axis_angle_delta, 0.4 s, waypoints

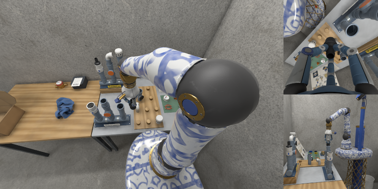R 366 102 287, 1 0 -100, 99 16 1, 15, tips 0 -16 147, 13 8 147, -13 9 146. Base. Camera 13 133 796, 60 -15 -78, -24 -97 0

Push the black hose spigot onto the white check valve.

position: 3.7 12.6 7.1; rotation: 0.86 0.51 -0.01 0.3; gripper: 0.0; thumb: 0.0 1.6 -0.8; index: -1.9 -1.2 -1.2; middle: 1.8 -1.1 -1.1
base: 0.0 0.0 0.0
